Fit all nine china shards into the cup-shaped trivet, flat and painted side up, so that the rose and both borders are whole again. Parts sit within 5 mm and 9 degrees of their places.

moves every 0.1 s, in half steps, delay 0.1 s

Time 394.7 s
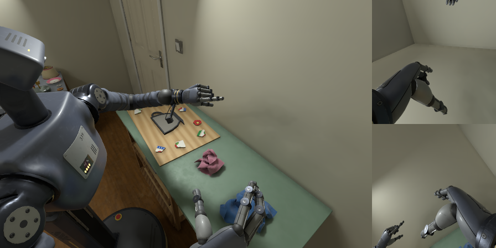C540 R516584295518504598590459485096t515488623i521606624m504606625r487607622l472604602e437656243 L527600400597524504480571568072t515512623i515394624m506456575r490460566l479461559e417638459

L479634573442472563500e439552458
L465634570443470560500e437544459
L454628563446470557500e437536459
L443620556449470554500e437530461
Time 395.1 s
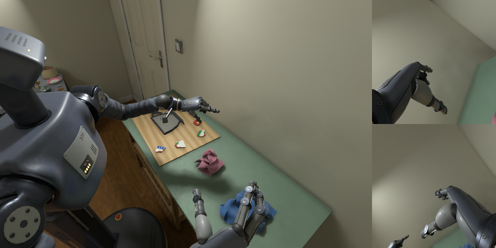C540 R516584295518504598590459485096t515488623i521606624m504606625r487607622l472604602e437656243 L521633416571570499432569523072t515512623i515394624m506456575r490460566l479461559e403649451

L436612548454472550500e438524462
L431602539458474544500e441518466
L431588533461474541500e446512468
L432576528466476537500e452506472
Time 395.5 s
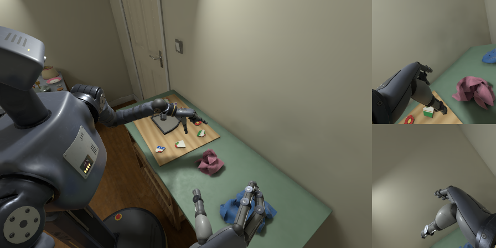C540 R516584295518504598590459485096t515488623i521606624m504606625r487607622l472604602e437656243 L507659426543588482410541486072t515512623i515394624m506456575r490460566l479461559e390654443

L436562523473480531500e456502477
L440552517478482527500e461502480
L450542514480486522500e471500483
L461532510483488519500e476498487
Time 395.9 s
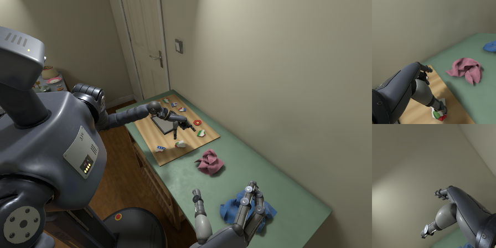C540 R516584295518504598590459485096t515488623i521606624m504606625r487607622l472604602e437656243 L492673430526591467407513465072t515512623i515394624m506456575r490460566l479461559e379655437

L470522506488492513500e484498491
L480514505494496508500
hold
hold
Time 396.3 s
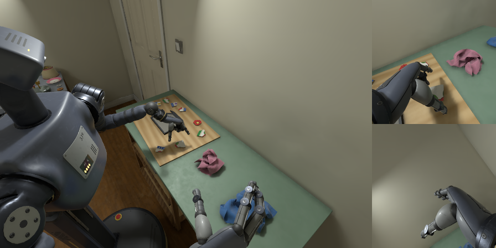C540 R516584295518504598590459485096t515488623i521606624m504606625r487607622l472604602e437656243 L485678432519590460409500459072t515512623i515394624m506456575r490460566l479461559e375655435

L500498500500500500500
hold
L500500500t500499500i500501500
L500502500t500491502i500509502
L500504500t500488501i500512501
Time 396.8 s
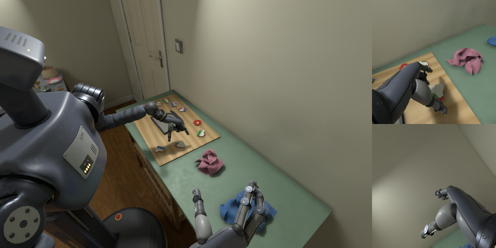C540 R516584295518504598590459485096t515488623i521606624m504606625r487607622l472604602e437656243 L484678432518590460409500459070t515511623i515396624m506456575r490460566l479461559e375655435

L500512500t500485501i500514501
L500520500t500495501i500505501
L500530500t501479500i501521500m500500497r500499498l500500498
L501538502500498500500t500498500i500502500m500501500r500499500l500501500
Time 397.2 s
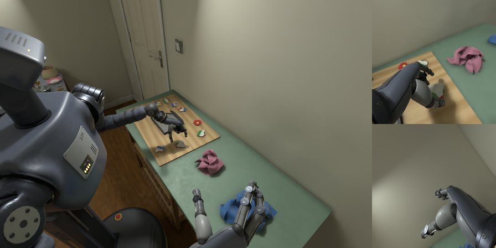C540 R516584295518504598590459485096t515488623i521606624m504606625r487607622l472604602e437656243 L484681432518590460409500459050t515497625i515409626m506456575r490460566l479461559e375655434

L499534503t501483499i501516499m500500498r500500498l500500499
L499526503t499507499i499492499m500500501r500500501l500500501
L500516500l500500501
L500506500
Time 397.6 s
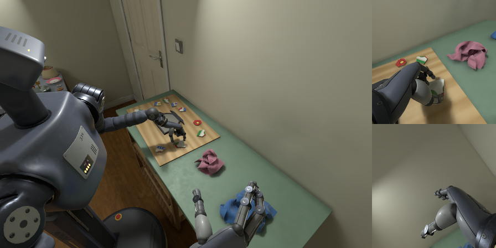C540 R516584295518504598590459485096t515488623i521606624m504606625r487607622l472604602e437656243 L484688432519590460409500458031t516485625i516422626m506456573r490460565l479461558e374656432

hold
hold
hold
L500504500
L498510501500502500500
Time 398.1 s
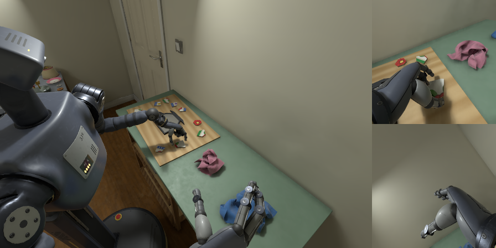C540 R516584295518504598590459485096t515488623i521606624m504606625r487607622l472604602e437656243 L484689432519590460409500458045t515495624i515412625m506456574r490460566l479461559e374656432

L497516499
L499520498
L500520500
L500514500
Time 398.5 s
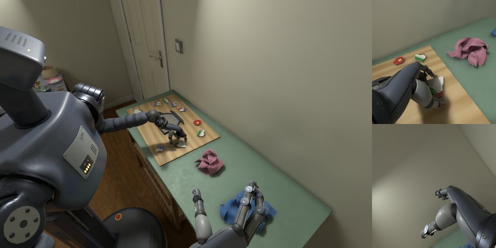C540 R516584295518504598590459485096t515488623i521606624m504606625r487607622l472604602e437656243 L484692432518590460409500459045t515495624i515412625m506456574r490460566l479461559e374656431

L500508500
hold
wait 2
L500502500
L500504500
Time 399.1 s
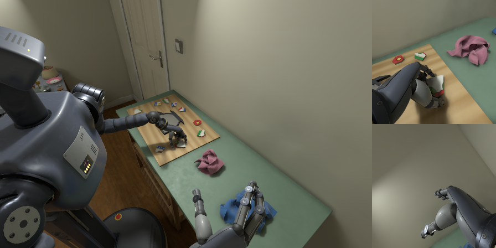C540 R516584295518504598590459485096t515488623i521606624m504606625r487607622l472604602e437656243 L484694432518590460409500459045t515495624i515412625m506456574r490460566l479461559e374656431

L500504500
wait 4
Lt500499500
hold
Lt499499500
hold
hold
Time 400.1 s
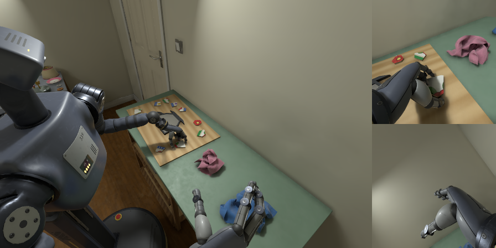C540 R515584295518504598590459485096t515488623i521606624m504606625r487607622l472604602e437656243 L484694432518590459409500459045t516495624i515412625m506456574r490460566l479461559e374657431

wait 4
Lt498499500
hold
Lt499499500i500502500
Lt499495500i500506500m500500499r500500498l500500499
Lt500495500m500500497r500500497l501500497
Lt500494500i500505500
L500502500t499494500i500505500m500500497r500500497l501500497
Lt499494500i500505500m500500497r500500497l500499498
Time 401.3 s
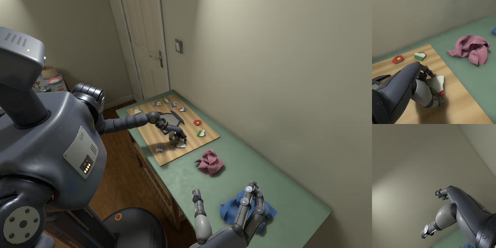C540 R515584295518504598590459485096t515488623i521606624m504606625r487607622l472604602e437656243 L484694432518590459409500459039t516491624i515417625m506456571r490460564l479461557e374657431

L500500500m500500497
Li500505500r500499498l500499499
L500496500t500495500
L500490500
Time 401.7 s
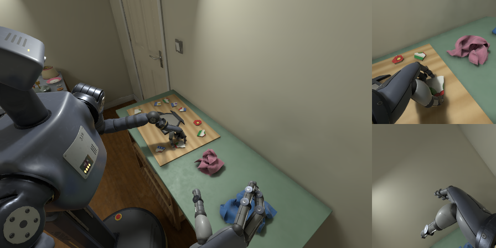C540 R516584295518504598590459485096t515488623i521606624m504606625r487607622l472604602e437656243 L484694432518590460409500459037t515489624i515419625m506456568r490460561l479460555e374657431

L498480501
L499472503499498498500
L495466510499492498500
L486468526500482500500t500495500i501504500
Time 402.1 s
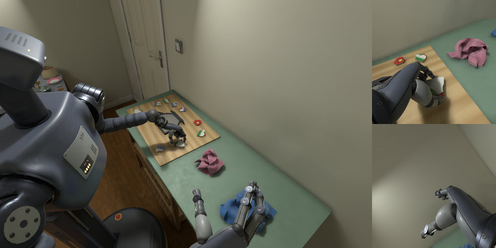C540 R516584295518504598590459485096t515488623i521606624m504606625r487607622l472604602e437656243 L484690432519589460409500458032t515487625i515422625m506456568r490459560l479460554e373656431

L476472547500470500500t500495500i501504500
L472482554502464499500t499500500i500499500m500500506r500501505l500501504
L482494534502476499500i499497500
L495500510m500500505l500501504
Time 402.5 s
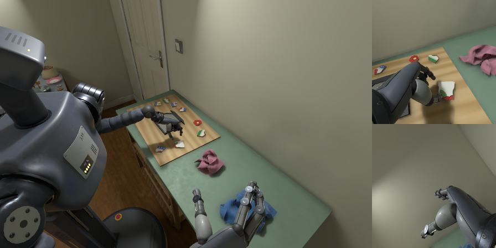C540 R516584295518504598590459485096t515488623i521606624m504606625r487607622l472604602e437656243 L480684441527590464419501441026t516482625i516426625m506457569r490459561l479460555e370656427

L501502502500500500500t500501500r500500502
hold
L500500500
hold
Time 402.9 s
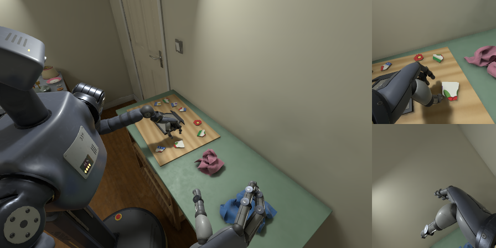C540 R516584295518504598590459485096t515488623i521606624m504606625r487607622l472604602e437656243 L480685442528589465421501438029t515484625i515423625m506457574r490460566l478461559e369657426

Lt500509500i500491500
L500498500t500510500i500489500
L501496497500502500500t500509500
L502494493500506500500i500497500
L507498483500512500500
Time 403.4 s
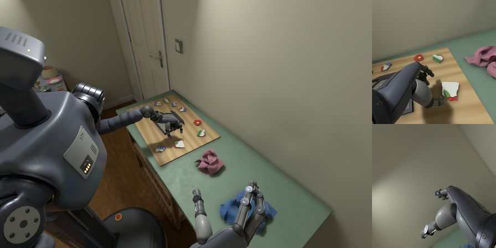C540 R516584295518504598590459485096t515488623i521606624m504606625r487607622l472604602e437656243 L480684442528590465421501439043t515493625i515413625m506457574r490460566l478461559e369657426

L512504473500522500500
L513512466498526501500
L515518463499528503500
L513518470501524502500
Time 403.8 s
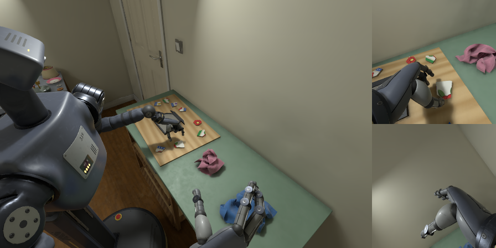C540 R516584295518504598590459485096t515488623i521606624m504606625r487607622l472604602e437656243 L481685438524590462414501448045t515495625i515412625m506457574r490460566l478461559e371655431

L508516480500516500500
L503510490
L501504496500502500500
hold
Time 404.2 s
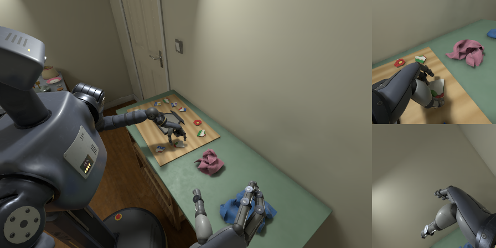C540 R516584295518504598590459485096t515488623i521606624m504606625r487607622l472604602e437656243 L483688432517590459408500462045t515495625i515412625m506457574r490460566l478461559e373654434

hold
L501502502
L501510502
L500520500
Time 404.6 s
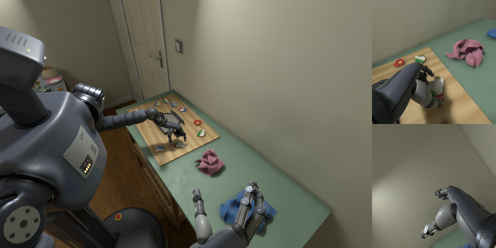C540 R516584295518504598590459485096t515488623i521606624m504606625r487607622l472604602e437656243 L483689432517590459407500462045t515495625i515412625m506457574r490460566l478461559e373654434

L500522500
L498520501t500496500i500503500
L500516500499500498500t500497500
L500512500t500496500i500505500m500500497r500500498l501499498
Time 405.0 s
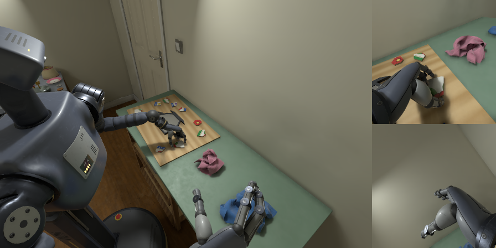C540 R516584295518504598590459485096t515488623i521606624m504606625r487607622l472604602e437656243 L483693432517590459407500462044t515494625i515413625m506457574r490460566l478461559e373655433

Lt500496500i500505500m500500501r499500500l501500500
Li500505500m500500501r500500501l500500501
Li500505500r500500501
Lt499496500
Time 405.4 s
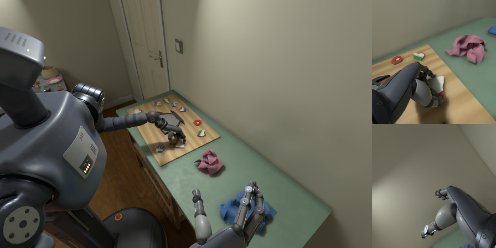C540 R515584295518504598590459485096t515488623i521606624m504606625r487607622l472604602e437656243 L483694432517589459407500462038t516491625i515419625m506457574r490460566l479461560e373655433

Lt499498500
Lt499495500i500504500m500500497r500500497l501500498
Li500505500
Li501505500m500500497r500500497l501500497
L500500500t500494500m500500497r500500497
L500498500m500500497l500500498
L500492500
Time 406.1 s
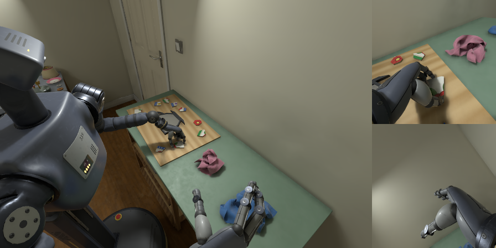C540 R516584295518504598590459485096t515488623i521606624m504606625r487607622l472604602e437656243 L483694432517589459407500462037t516491625i515420626m506456571r490460562l479461557e373655433

L500486500500500500500m500500498r500499499l500499498
L498476501
L496468506500496500500
L490466520500486500500
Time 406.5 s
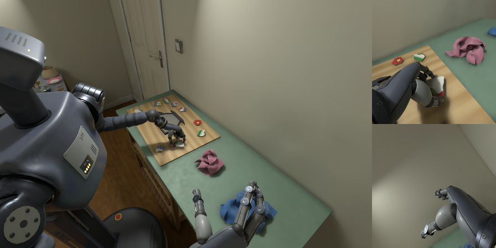C540 R516584295518504598590459485096t515488623i521606624m504606625r487607622l472604602e437656243 L483691432517589459407500462037t515490625i515420626m506456568r490459561l479460555e373655433

L482468538500474500500
L471476561501458497500
L462486579501446497500
L457496587502440499500
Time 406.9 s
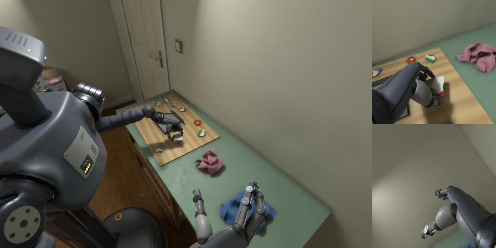C540 R516584295518504598590459485096t515488623i521606624m504606625r487607622l472604602e437656243 L480685440526589463416501445037t515490625i515420626m506456567r490459561l479460554e369655429

L458498591502436499500
L459500593504434499500
L459502593504432499500e517522458
L459504593504432499500e516512484
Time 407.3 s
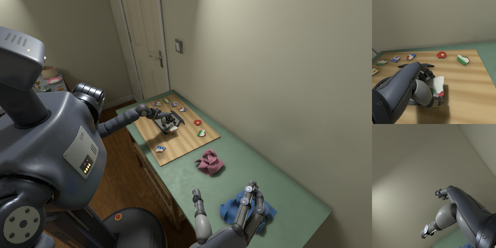C540 R516584295518504598590459485096t515488623i521606624m504606625r487607622l472604602e437656243 L471684460540589480450503413037t515490625i515420626m506456567r490459561l479460554e368660416

L459504595504434501500e523510498
L459506595503434501500e531510508
L462508592504436501500e545516507
L468512583504442501500e558522501
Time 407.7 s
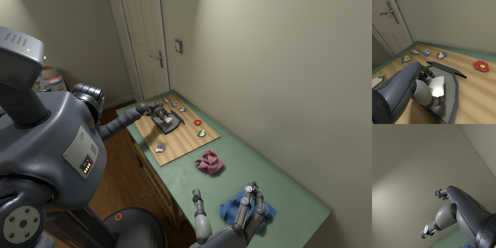C540 R515584295518504598590459485096t515488623i521606624m504606625r487607622l472604602e437656243 L462685481545589503497504400037t515490625i515420626m506456567r490459561l479460554e372662414

L473512569503450501500e559522500
L484510546503466501500e545514501
L492506526503480501500
L496502512
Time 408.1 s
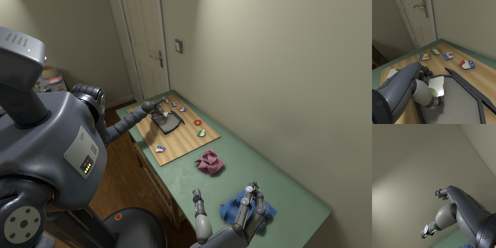C540 R516584295518504598590459485096t515488623i521606624m504606625r487607622l472604602e437656243 L456687497541589520532506405037t515490625i515420626m506456567r490459561l479460554e382666415

L499500503500496500500t502495499i500505499r499499499
hold
L502500499
hold
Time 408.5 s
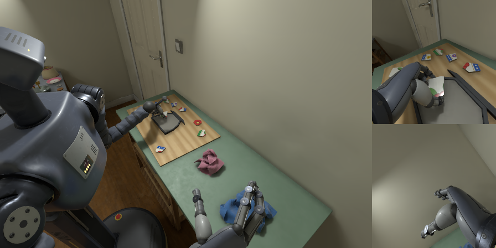C540 R516584295518504598590459485096t515488623i521606624m504606625r487607622l472604602e437656243 L456687498540589522536507407037t517490624i515420625m506456567r490459560l479460554e384667414

L501506502
L499512503501498502500
L501514502t499495500
L500512500
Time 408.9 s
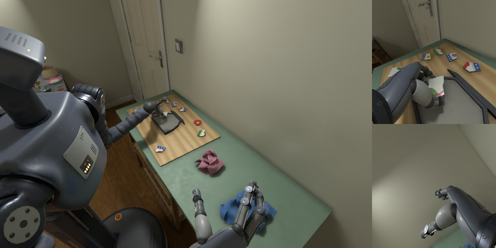C540 R516584295518504598590459485096t515488623i521606624m504606625r487607622l472604602e437656243 L456688499539589522536507407037t517490624i515420625m506456567r490459560l479460554e385667414

L499508503
L499506503
hold
L501500502t500496500i500503500
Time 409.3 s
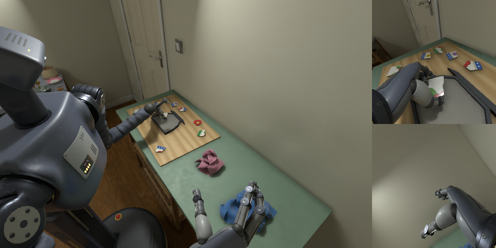C540 R516584295518504598590459485096t515488623i521606624m504606625r487607622l472604602e437656243 L456691499539589523537507407037t516490624i515421625m506456567r490459560l479460554e385667414

Lt500499500i500501500
Lt500501500i500499500
Lt500502500i500498500
Lt500503500i500497500
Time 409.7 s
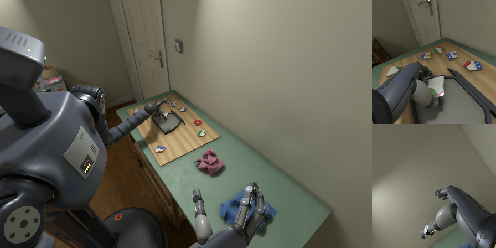C540 R516584295518504598590459485096t515488623i521606624m504606625r487607622l472604602e437656243 L456691499539589523537507407038t516491624i515420625m506456567r490459560l479460554e385667414

hold
Lt499500500i500497500m500500503r500500502l500500502
Lm500500505r500502503l500500503
Lt499498500m500500505r500502503
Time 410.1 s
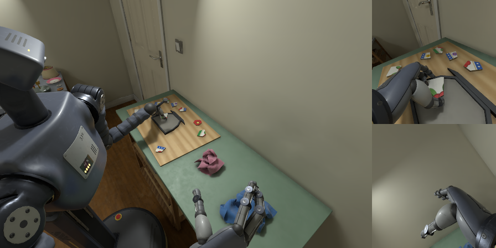C540 R516584295518504598590459485096t515488623i521606624m504606625r487607622l472604602e437656243 L456691499539589523537507407042t516493624i515416625m506456568r490459560l479460555e385667414

L500494500r500501503
L501488502l500500501
L503478509497502499500m500500501
L509474525t500496500i500503500m500500501r500499502l501501502
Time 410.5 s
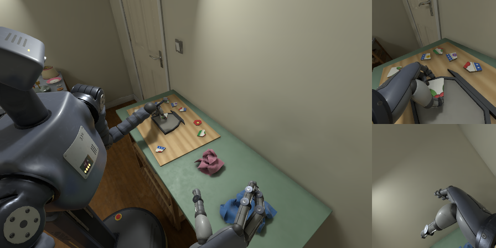C540 R516584295518504598590459485096t515488623i521606624m504606625r487607622l472604602e437656243 L456690500539589523537507407041t515492624i515415625m506456573r490460564l478460557e386667414

L523474553499502496500t500495500i500505500r500499501l501501501e523488553
L535480581498502494500t500497500i500502500m500500501r500500501l501501501e536482572
L544494607496504495500t500496500i500504500m500500499e551474584
L548506619496506495500t500500501i500499500m500500501e560466585
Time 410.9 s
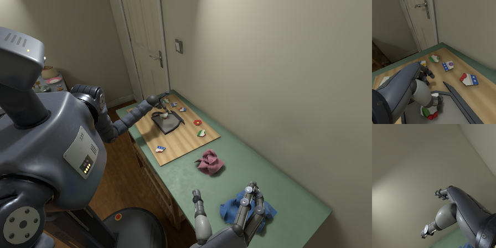C540 R515584295518504598590459485096t515488623i521606624m504606625r487607622l472604602e437656243 L462684513542589520535504407035t515488624i515419625m506457574r490460566l479461559e390664425

L546514613498504494500t500501500e559462577
L538518595498504494500m500500501
L524516563499502496500
L515510535
